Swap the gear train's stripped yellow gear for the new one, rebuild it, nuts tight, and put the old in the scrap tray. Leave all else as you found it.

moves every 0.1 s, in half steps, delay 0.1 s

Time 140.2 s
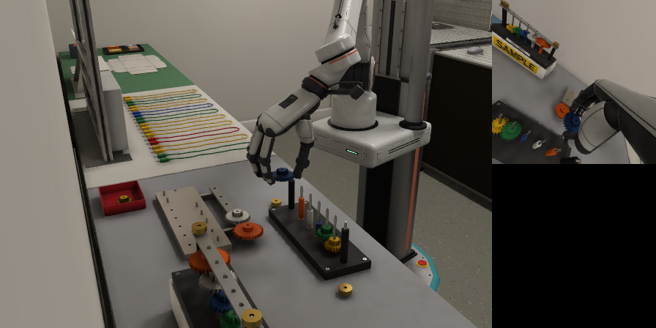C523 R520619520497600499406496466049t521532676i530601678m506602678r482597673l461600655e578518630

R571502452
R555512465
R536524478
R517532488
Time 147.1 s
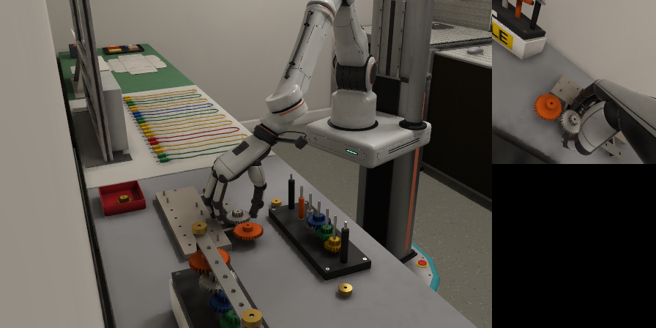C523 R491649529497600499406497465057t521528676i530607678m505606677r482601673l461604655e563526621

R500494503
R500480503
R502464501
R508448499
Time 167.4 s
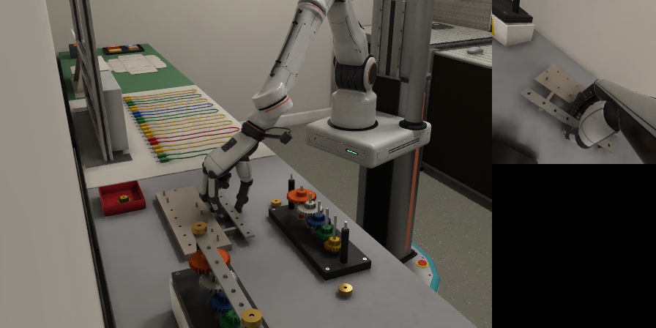C523 R484652542500600500406500465023t522542676i534586678m509585678r486557594l470555585e560524627

Rt500501500i500500499m500499500
Rt500507499i499499499m500495499r500500499l500500499
Rt501513497i499496498m500493497r500500496l500500496
Rt501515496i499493498m500493497r500500496l501501496
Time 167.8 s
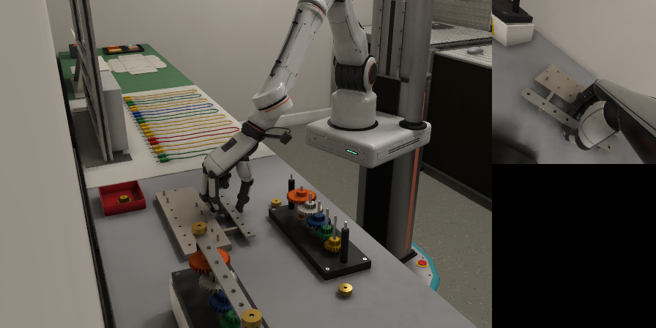C523 R485652542500600500406500465021t522542676i533585678m509585678r486557593l470555584e560524627

Rr500500496l501501496
R500488500i499493498r500500496l501501496
R500472500r500500496
R502458501r500501496l500501497
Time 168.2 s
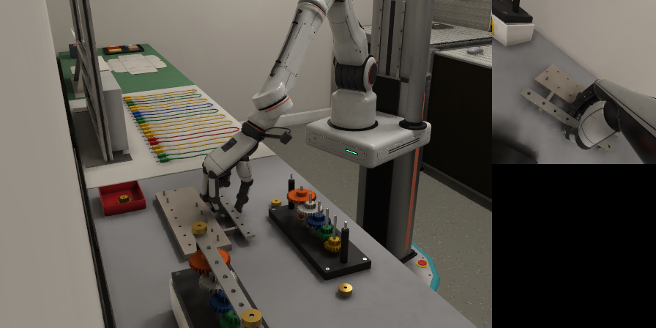C523 R484650542500600500406500465019t522544676i534584678m509584677r486557587l470557578e561523628

R503452503r500501496l500501497
R510448498
R519448490r499501496l500501497
R536448481
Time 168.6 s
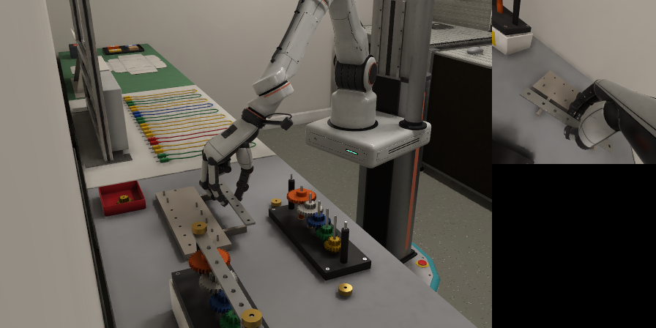C523 R486640541500600499406500465019t522544676i534584678m509584677r486558583l470558575e565520632

R555448470
R569446461r500502499l500501499
R574446457
R577448457
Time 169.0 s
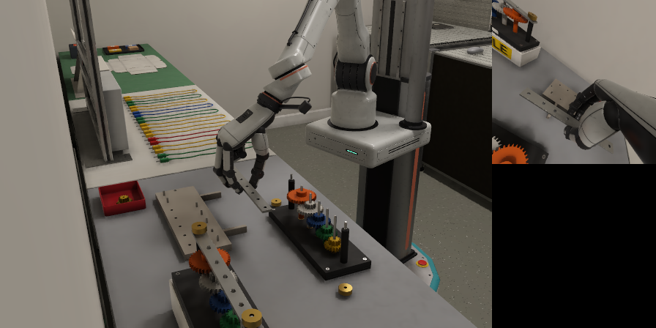C523 R497630535500600499406499466019t522544676i534584678m509584677r486559580l469559573e570518633

R578448455r499502499
R582458453
R586476452
R586490452
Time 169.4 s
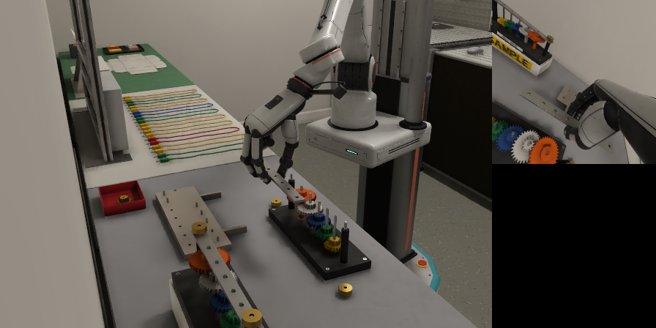C523 R514620524500600499406499466019t522544676i534584678m509584677r485561579l469560572e576517632

R582496453
R569502461500500500500
R551512472
R531522484
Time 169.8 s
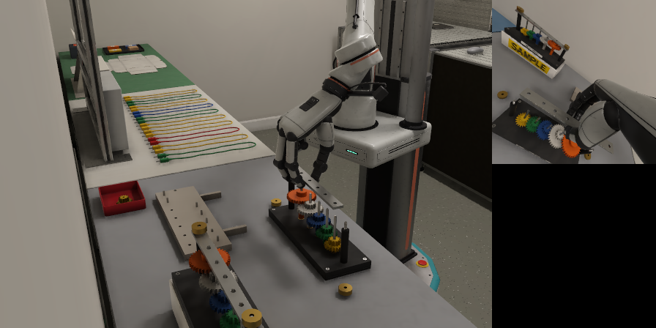C523 R533620513499600500406499466019t522544676i534584678m509584677r485561579l469560572e581520625

R512528495
R502522501
hold
R500498503
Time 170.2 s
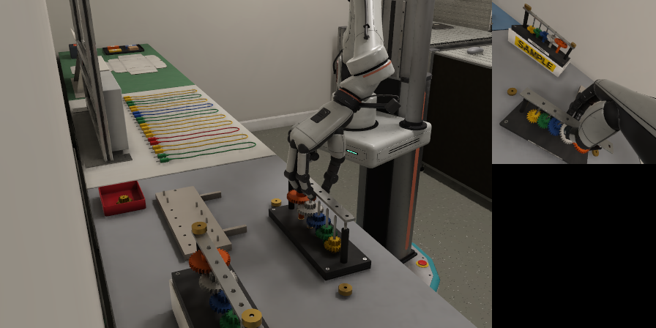C523 R536625511499600500406499466019t522544676i534584678m509584677r485561579l469560572e581521623

hold
hold
R497500503
R495504503498498499500
R495506503
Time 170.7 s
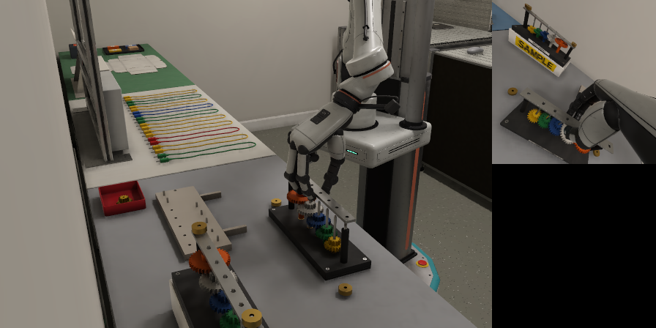C523 R536626511500600500406500465019t522544676i534584678m509584677r485561579l469560572e581521623

R497506503
R502506504
R502506504
hold
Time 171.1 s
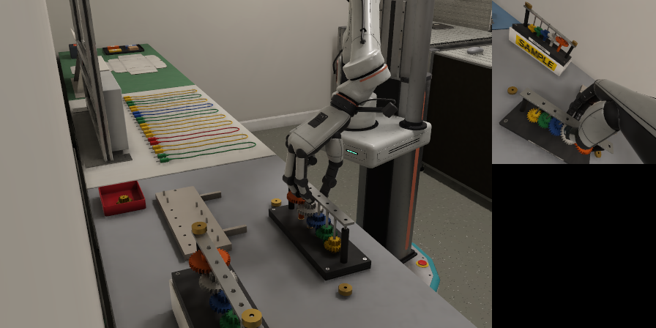C523 R535628512500600499406500465019t522544676i534584678m509584677r485561579l469560572e581522623

hold
hold
hold
R499502502
R500506500
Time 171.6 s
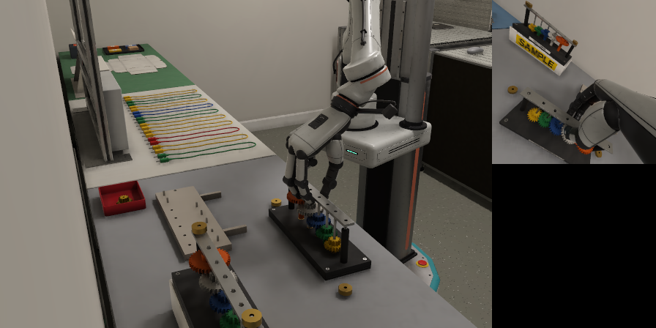C523 R535628512500600499406500465019t522544676i534584678m509584678r485561579l469560572e581522623

R502510501
R500508503
R500510503
R499508502
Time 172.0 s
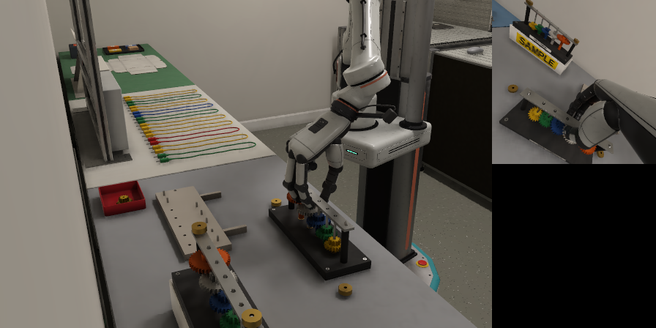C523 R535631511500600499406500465019t522544676i534584678m509584677r485561579l469560572e581522622

R499504502
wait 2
R502500501
R503500503
R502500504
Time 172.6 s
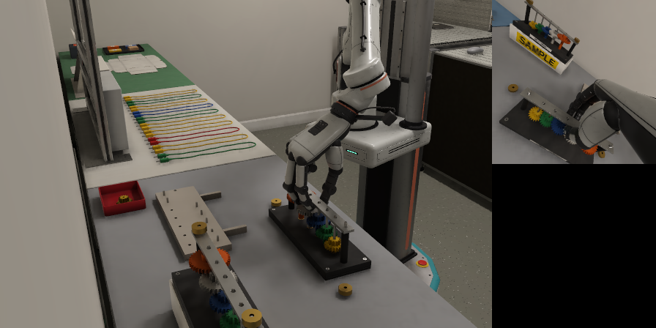C523 R535632511500600499406500465019t522544676i534584677m509584677r485561579l469560572e580523621

hold
R499500504t501510498i499495499m499495498
Rt500503499i500498499m500498499
Rt500499500i500501500m500501500
Rt500499500
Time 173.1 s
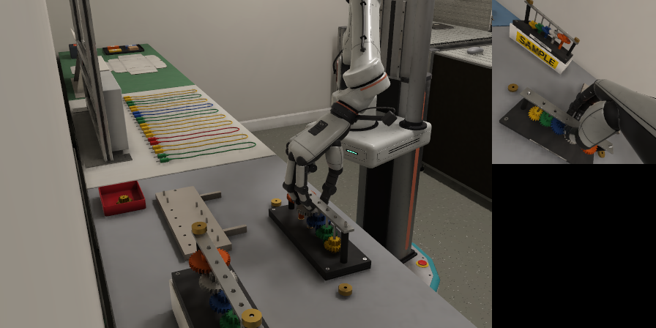C523 R535632511500600499406500465021t522542676i534585678m509585678r485561579l469560572e580523621

Rt500499500i500502500m500502500
Rt500498500i500503500m500503500
R500498500t500495500i500507500m500506500r500499502l500499502
Ri500507500m500507500l500500504
Rt500498500r500497508l501499505
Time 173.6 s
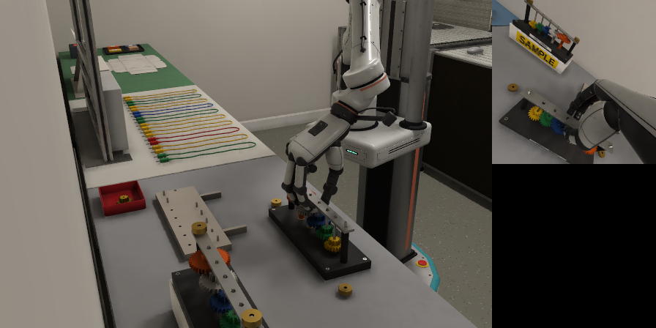C523 R535632511500600499406500465031t521538676i534591678m509590678r485560581l468559573e580523621

R500494503t500502500r500498505l502497508
R500480503r501496506
R502462501r501498505l500499503
R502444491500498500500r500499504l500500503
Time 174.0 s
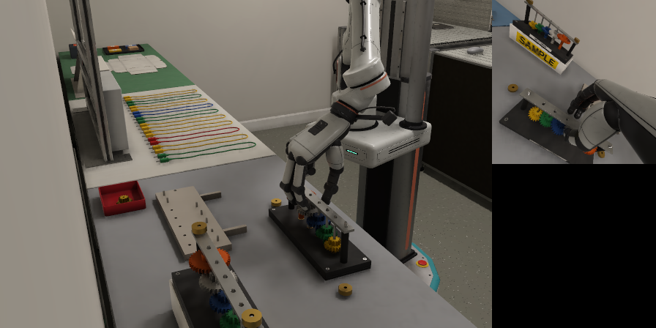C523 R535629511500600499406500465033t521539676i534594678m509594678r486556589l470556582e581522622

R506438474502494501500
R513456443502486501500r500501502
R519482417500480500500t500499500i500501500m500501500r500501502l501499501
R519498404500476500500
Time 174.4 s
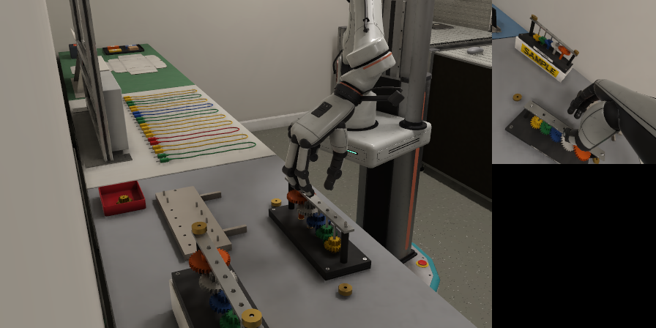C523 R537619502500600500409500458033t521539676i534594678m509594678r486556592l469556584e581525617

R520498400498476499500
R520498400497476500500
R520500400497476500500
R519508404497476500500
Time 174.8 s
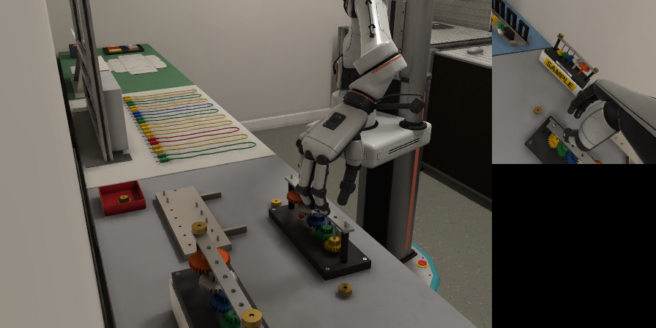C523 R542619480500600502418501442035t521538676i534594678m509595678r486557593l470555585e580539602

R518522412496476499500
R511556439496484499500
R505584468
R503594484494498501500
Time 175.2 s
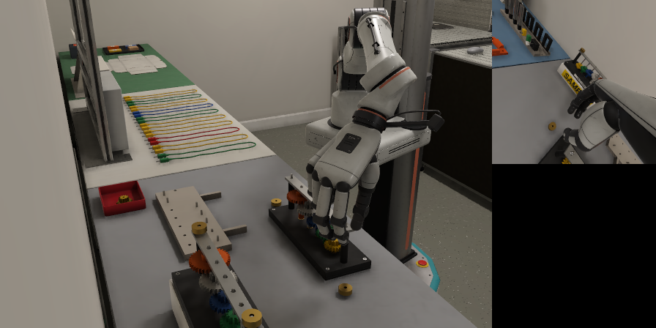C523 R545628464500600502427501432035t521538676i534595678m509595678r486557593l470555585e579554591

R501584493494498501500
R500566500
R500546503
R500522503
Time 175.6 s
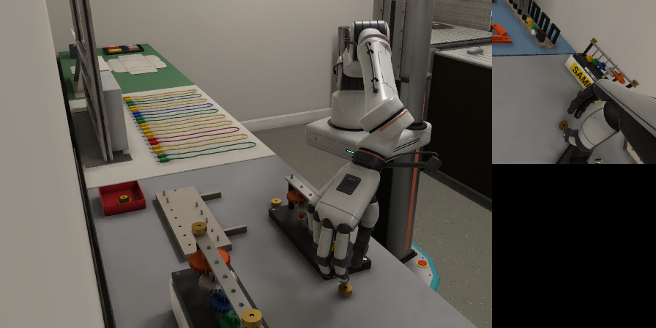C523 R545644462500600501428500431035t521538676i534595678m509595678r486557593l470555585e579558589

hold
hold
hold
hold
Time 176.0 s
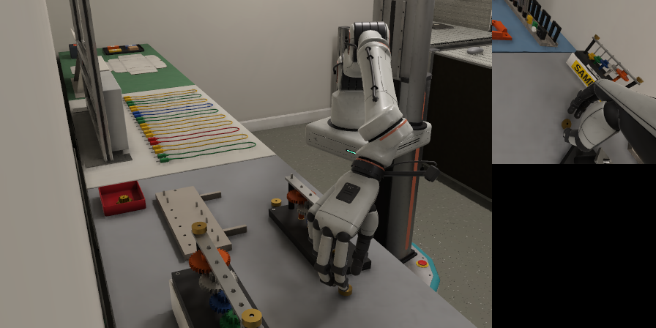C523 R545647462500600500428500431035t521538676i534595678m509595678r486557593l470555585e579558589

R499508502
R499518502i500501500
R499522502t500503500i500499500m500499500r500500499l500500499
R500518503t500501500m500498500r500500501l500501500
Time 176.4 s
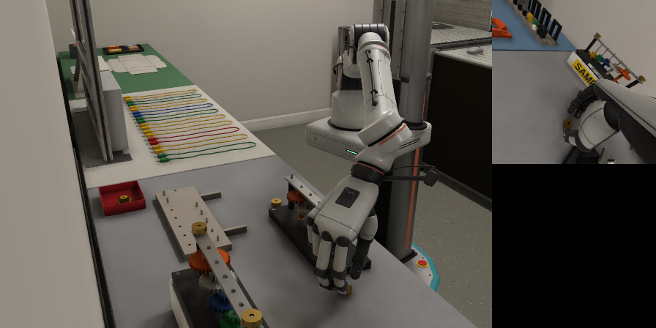C523 R545650461500600500428500431035t521539676i534595678m509594678r486557593l470555585e579560588

R500516503t500504500i500496500m500496500
R500512503500498500500m500495500
R500504503t500503500i500496500m500495500
R500498503500498500500t500503500i500496500m500495500l500499500
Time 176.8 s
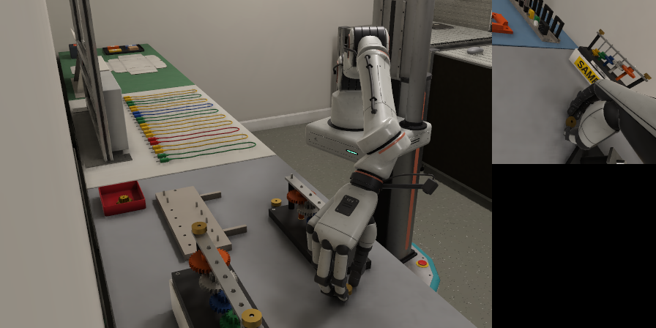C523 R545653462500600500428500430026t522543676i534591678m509589678r486557594l470556585e578561588

Rt500503500i500496500m500495500
R499498502500502500500t500503500i500496500m499500500
Rt500498500i500496500m500501500
R500498503i500496500
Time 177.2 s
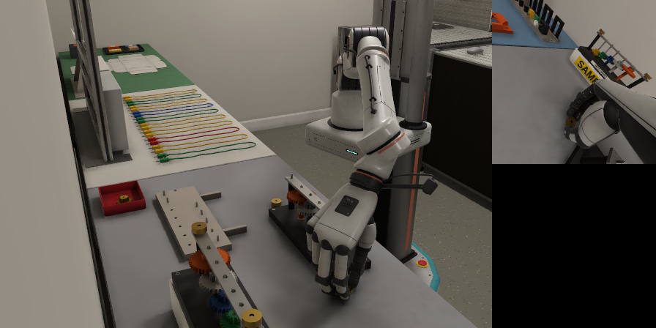C523 R545653461500600500428500431021t522544677i534586678m508587678r486557594l469555585e578561588

Rt500501500i500501500m500499500
Rt500506499i499500499m500497499r500501498l501501498
Rt500507499r500500496l501501496
R500498503500498500500i500498500r500500496
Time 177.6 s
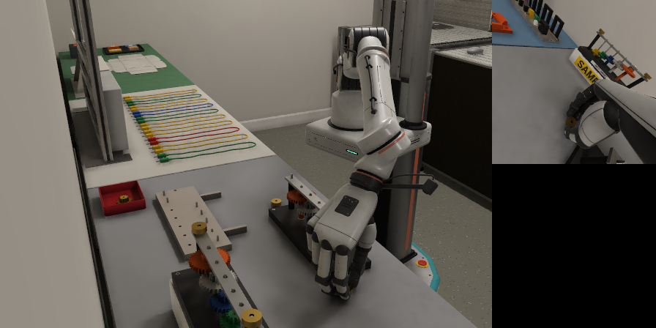C523 R545653462500600500428500431020t522545676i533585677m509587678r486557593l470556584e578561588

R500496503t500506499m500497499r500500496l501501496
Rt500507498i500497499m500496498r500500496l501501496
R500496503497502500500i499497499r500500496
Rt500508498i499496499m500494498r499501496l500501497
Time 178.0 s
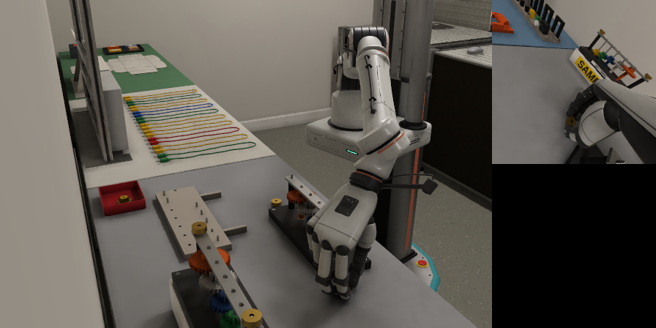C523 R545653462500600500428500430019t522546676i534585678m509586678r487557587l470557578e578561588

Rr499501496l500501497
Rt501509498r500501496l500501497
Rr500501497l500501497
Ri499496499r500501497
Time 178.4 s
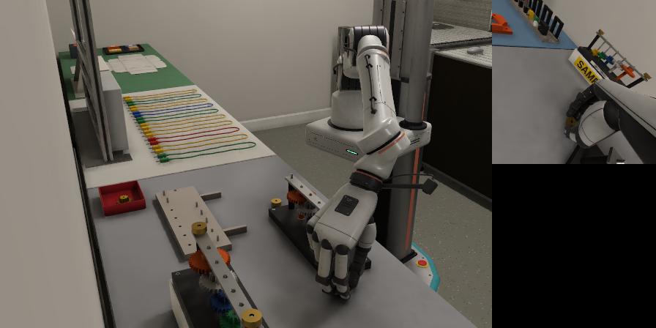C523 R545653462500600500428500431018t522546676i534584678m509586678r486558582l470559574e578561588

Rr499502498l500501498
Rt500510498
Rr499502499
Ri499495498r500502499
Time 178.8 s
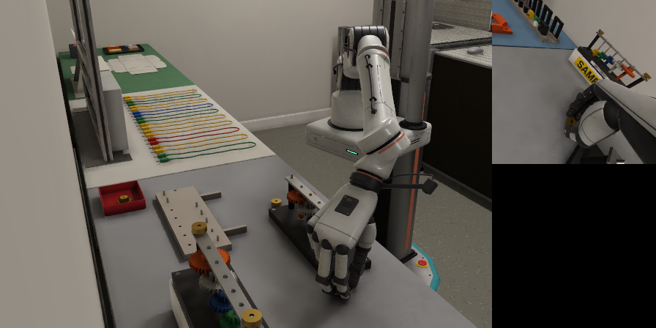C523 R545653462500600500428500431018t522546677i533584678m509586678r486560580l469560572e578561588

R499496504t501510497
hold
R500496503
hold
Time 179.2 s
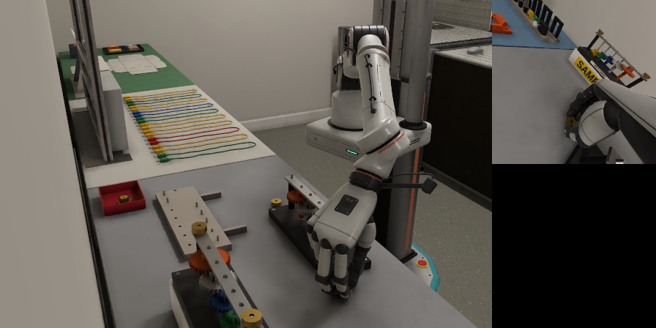C523 R545653462500600500428499431018t522546676i533584677m509586678r486561579l469560572e578560588

hold
R500492503
R500482503
R500468503
R500454503
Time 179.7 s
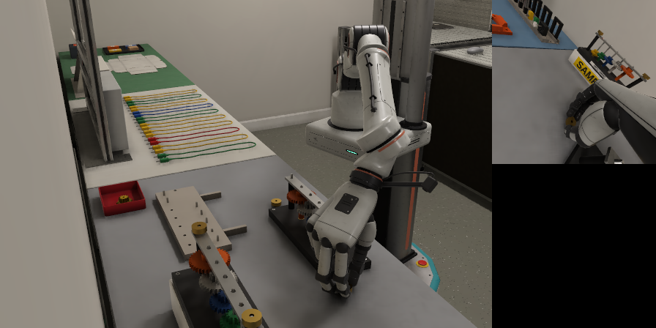C523 R545652462500600500428500431018t522546676i533584677m509586678r486561579l469560572e578560589

R500440503
R501424506502502501500
R501410508502504501500t501511497m499494498
R503404513501506498500
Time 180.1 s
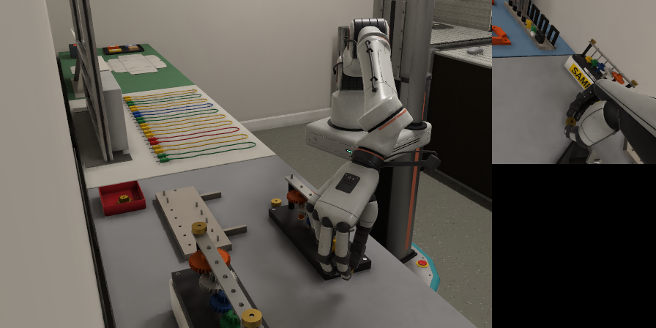C523 R545637462499600500427499431018t522546676i533584677m509586678r486561579l469560572e579554591

R504410529501516498500
R507430558500530500500
R510458573502542501500
R509484577502550501500
